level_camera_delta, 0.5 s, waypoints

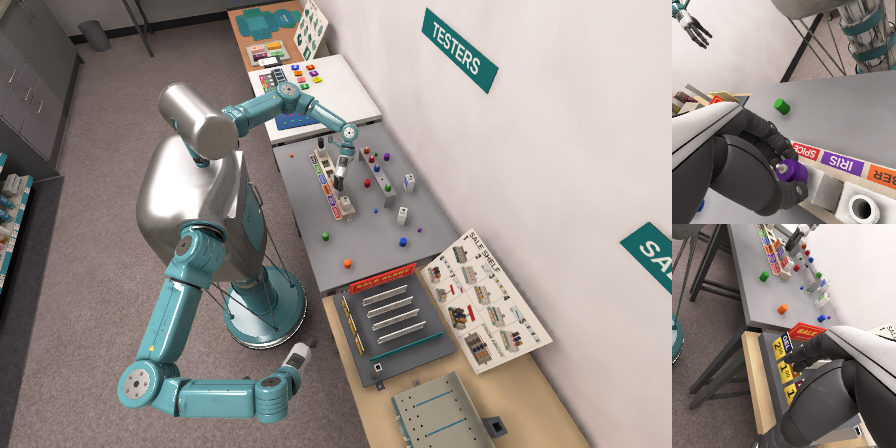R -116 926 166, 0 100 0, 43 0 91, 96, tips 15 -12 123, 21 106 124, 4 106 125. L -1 1014 897, -1 100 -2, 25 2 97, 19, tips 16 -30 124, 24 -65 125, 5 -63 125. Base. Camera 1114, -2 83 56, 100 2 0

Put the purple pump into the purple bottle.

R500500500500500500500 L500501499500618501485t500485495i499508498m500507498 B500500500
